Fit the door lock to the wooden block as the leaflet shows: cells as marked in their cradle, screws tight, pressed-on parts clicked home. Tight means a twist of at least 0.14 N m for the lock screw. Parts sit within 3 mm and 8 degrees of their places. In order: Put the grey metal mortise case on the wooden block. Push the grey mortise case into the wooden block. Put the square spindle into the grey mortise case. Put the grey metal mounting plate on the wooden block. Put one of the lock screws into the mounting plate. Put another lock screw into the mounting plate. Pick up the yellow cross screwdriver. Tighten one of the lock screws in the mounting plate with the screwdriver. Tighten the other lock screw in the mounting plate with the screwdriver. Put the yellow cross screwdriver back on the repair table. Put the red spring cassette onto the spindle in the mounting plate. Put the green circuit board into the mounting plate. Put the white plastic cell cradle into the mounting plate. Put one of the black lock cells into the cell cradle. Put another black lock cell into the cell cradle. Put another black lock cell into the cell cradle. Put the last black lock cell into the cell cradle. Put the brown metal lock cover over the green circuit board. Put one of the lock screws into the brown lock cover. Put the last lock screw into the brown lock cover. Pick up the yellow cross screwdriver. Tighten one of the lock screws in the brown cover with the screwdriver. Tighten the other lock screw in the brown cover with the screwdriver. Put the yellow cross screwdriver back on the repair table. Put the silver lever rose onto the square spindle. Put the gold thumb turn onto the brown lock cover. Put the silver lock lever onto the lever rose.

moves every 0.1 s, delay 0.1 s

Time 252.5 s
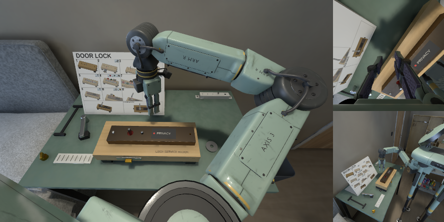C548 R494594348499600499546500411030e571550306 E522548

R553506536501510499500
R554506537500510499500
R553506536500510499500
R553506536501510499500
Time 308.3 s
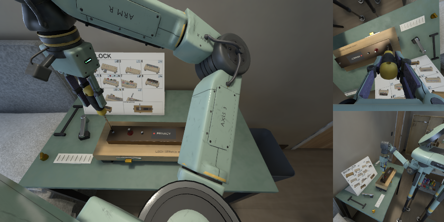C548 R451562319499600500401499516031e533538326 E522548

R501500499500444500500e499502501
R501500499500443500500e499502501
R500500499500446500500e501497498
R500503500501467500500e503496497
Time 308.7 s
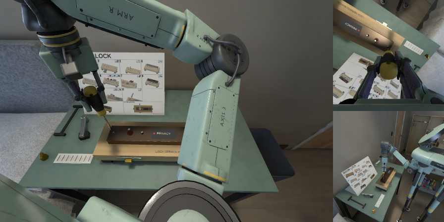C548 R451562319500600499423499436031e533538325 E522548

R500505500
R500504500500498500500
hold
hold
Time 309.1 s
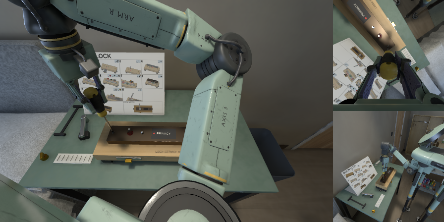C548 R451563319500600500437500423031e534538325 E522548

R499502500500522500500
R499502501500544500500
R500502501500552500500
R500502501500554501500e506488490
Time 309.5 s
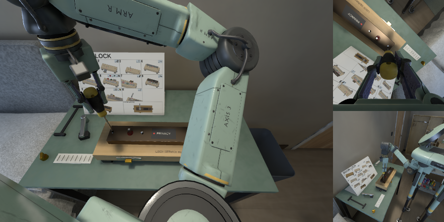C548 R451563319500600500411500454031e536530320 E522548

R500502501500554501500e502500499
R499502501500554500500e500504503
R499502501500553500500e500502502
R500502501500551501500e502499498
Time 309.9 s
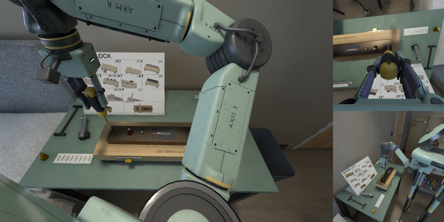C548 R451563319500600500405500530031e536530320 E522548

R500502501500544501500e502502500
R500502501501535501500e502501499
R499502501501529501500e502498498
R500502501501528501500e502501500
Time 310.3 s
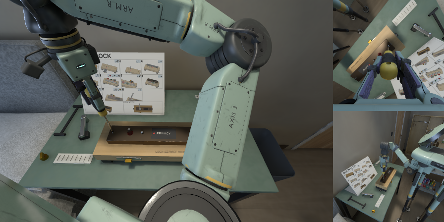C548 R451563319500600500438500579031e537529319 E522548

R500502501501529501500
R500502501501529501500e502499499
R500502501501529500500e501503502
R500502501501529500500e500505503
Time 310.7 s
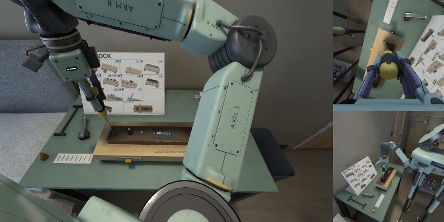C548 R451563319500600500476500597031e537530320 E522548

R500502501501529501500e501504502
R500502501501528501500
R500502501501529500500e502500499
R500502501501529500500e501501500
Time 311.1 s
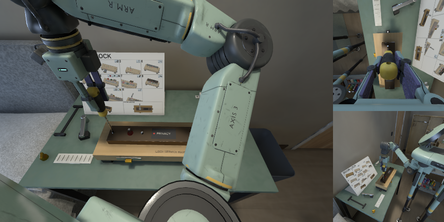C548 R451563319500600500517500599031e537530319 E522548

R500502501501528500500e502498498
R500502501501529500500e502500500
R500502501501529500500e501503501
R501502501501529500500e501504502
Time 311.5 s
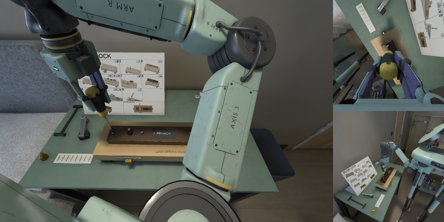C548 R452563319500600500559500580031e537530320 E522548

R501502500501529500500
R500502500501529500500e502499499
R500502500501529500500e500502501
R500502501501529500500e501498498
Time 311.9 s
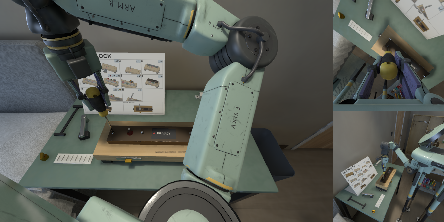C548 R452563319500600500585500553031e538530319 E522548

R500502501500529500500e501500500
R500502500501528500500e500501501
R500502500501528500500e499504503
R500502500500529500500e501501500
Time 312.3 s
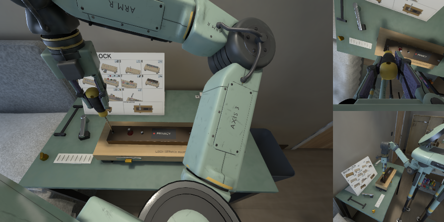C548 R452563319500600500599500514031e538530320 E522548

R500502501500529500500e501497497
R500502500500529500500e501500500
R500502500501529500500e500503502
R500502500500529500500e499504503
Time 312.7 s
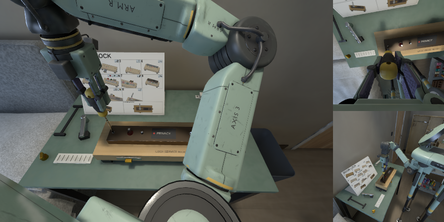C548 R452563319500600500595500468031e538530319 E522548

R500502501500529500500e501499499
R500502500500527500500e501498498
R500502500500517500500
R500502500500506500500
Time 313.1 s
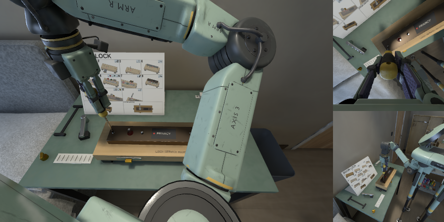C548 R452563319500600500578500438031e538529319 E522548

hold
hold
R500499501
R500496501500497500500
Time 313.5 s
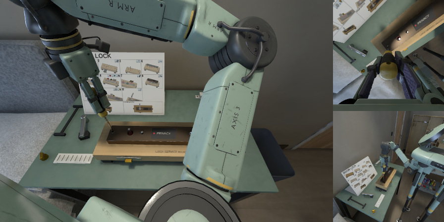C548 R452563319500600500578500437031e538529319 E522548

R500495501500477500500e493512511
R500497500501455500500e488524519
R500500501501445499500e489524518
R500501501500444499500e494511508
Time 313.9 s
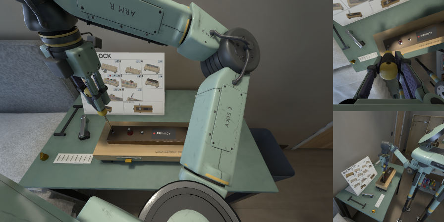C548 R452562319500600500600500498031e534537325 E522548

R500500501500444500500e499502501
R500500501500444500500e500500500
R500499501500443500500e500500500
R499500500500442500500e500499500
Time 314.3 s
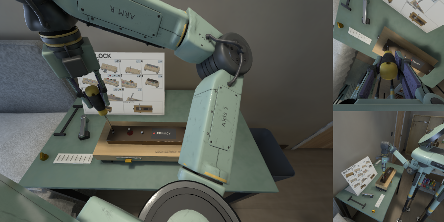C548 R452562320500600500575500566031e534538325 E522548

R499500500500443500500e500498499
R499500500500444500500e498502502
R499500500500444500500e498503502
R499500500500442500500e500499499
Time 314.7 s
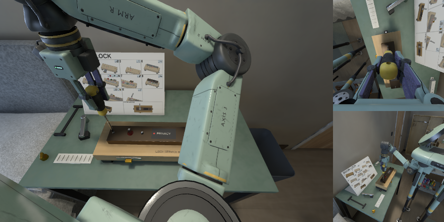C548 R451562320500600500499500600031e533538326 E522548

R499499500500443500500e501497498
R499499500500443500500e499501501
R499500499500443500500e499502502
R500500499500443500500e500500500
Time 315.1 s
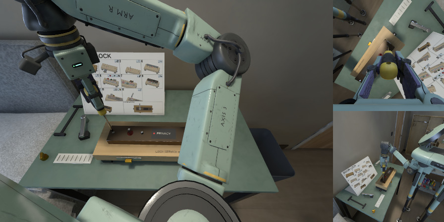C548 R451562319500600500423500564031e533538326 E522548

R500500499500444500500e501497498
R500500499500443500500e499500500
R500500499500442500500e499500500
R500500499500442500500e500500500
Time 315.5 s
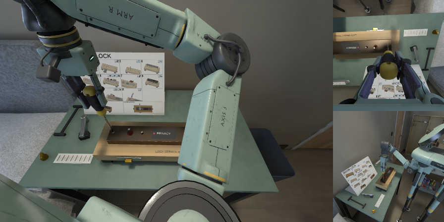C548 R451562319500600500404500473031e533538326 E522548

R500499499500443500500e499501501
R500500499500448500500e501499499
R500503500500466500500e503498498
R501506500
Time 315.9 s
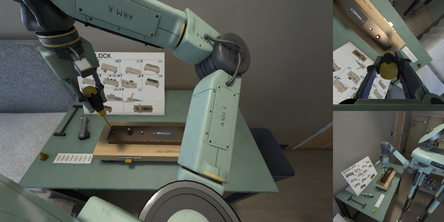C548 R451562319500600500436500423031e533538325 E522548

hold
R500502500500500500500
hold
hold
R499502501500522500500
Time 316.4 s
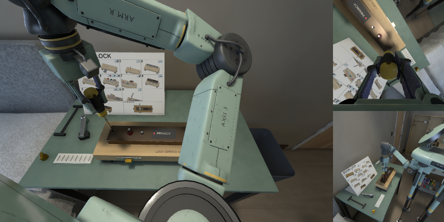C548 R451563319500600500437500423031e534538325 E522548

R499502501500544500500
R499502501500552500500
R499502501500553500500e507485488
R500502501500554501500e503498497
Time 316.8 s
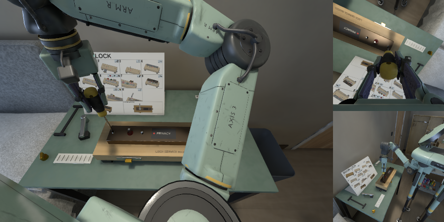C548 R451563319500600500402500482031e537529319 E522548

R500502501501553501500e501502501
R500502501500553501500e500505504
R500502502500552500500e501502501
R500502501500543500500e500503501
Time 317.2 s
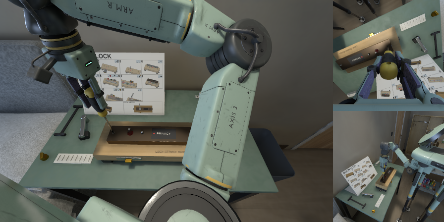C548 R451563319500600500417500556031e537530320 E522548

R500502501501534501500e502501500
R500502501501530500500e502498498
R500502501501529500500e501501500
R500502501501529500500
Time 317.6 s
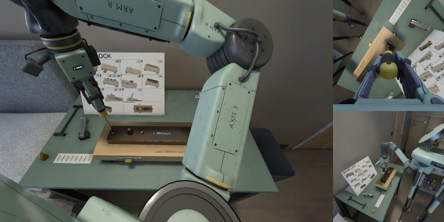C548 R451563320500600500451500587031e537530320 E522548

R500502501501529500500e502498498
R500502501501529500500e501502501
R500502501501528500500e501505503
R500502501501529501500e501504502
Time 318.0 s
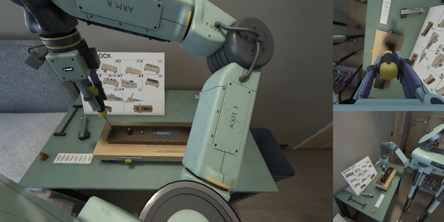C548 R451563320500600500496500600031e537530320 E522548

R500502501501529500500
R500502501501529500500e502500500
R501502500501529500500e502502501
R501502501501529500500e503499498
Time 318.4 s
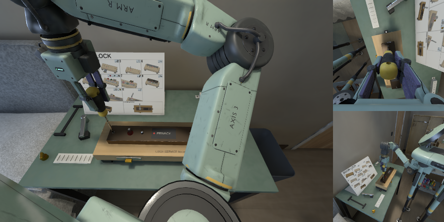C548 R452563319500600500537500593031e537530320 E522548

R500502501501529500500e502500500
R500502501501529500500
R500502501501529500500e502498498
R501502500501529500500e501503501
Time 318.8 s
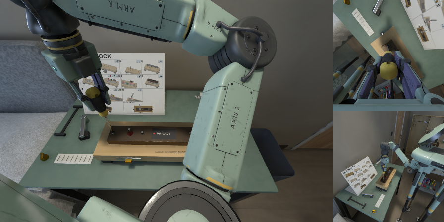C548 R452563319500600500568500574031e538529319 E522548

R500502500501529500500e500505503
R500502501501529500500e500503502
R500502501501529500500
R500502501501529500500e501500499
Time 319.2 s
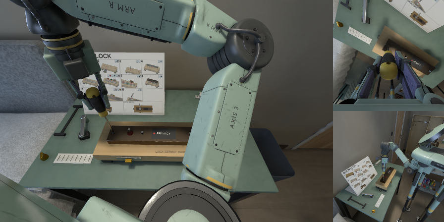C548 R452563319500600500594500535031e538529319 E522548

R500502500501528500500e500502501
R500502501500521500500e500501501
R500502501500515500500e501502502
R500500500500498500500e500500500
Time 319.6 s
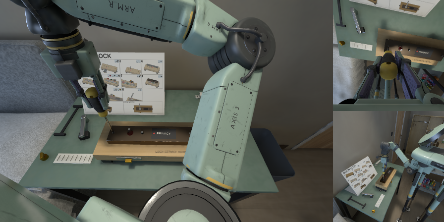C548 R452563319500600500599500511031e538530320 E522548

hold
hold
hold
hold
R500491500
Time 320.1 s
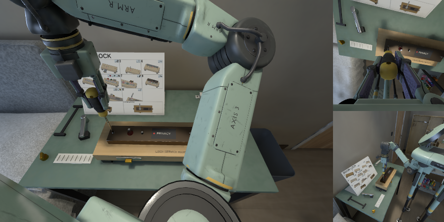C548 R452563319500600500599500517031e538530319 E522548

R503482500500497500500
R513477499500483500500
R525478499500469500500
R532485500500460500500
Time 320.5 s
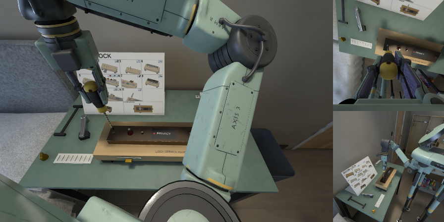C548 R456555319500600500594500534031e540531319 E522548

R535492500500456499500e523513496
R536497499500455499500e532501483
R536498498500455499500e535498478
R536499499500455500500e534499476
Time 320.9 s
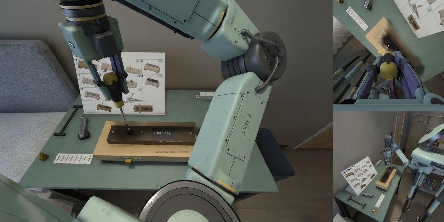C548 R471552318500600500554500584031e552534314 E522548

R536499500500455500500e533499474
R536499499500454500500e532499472
R536499499500454499500e530499470
R536499499500453499500e529499467
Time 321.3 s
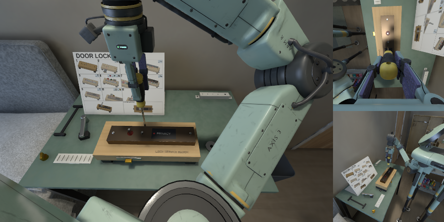C548 R486552318499600500489500599031e566535302 E522548

R537499499500453499500e527499465
R536500499500454499500e525500465
R536502500500453499500e523501465
R535503500500455500500e521502465
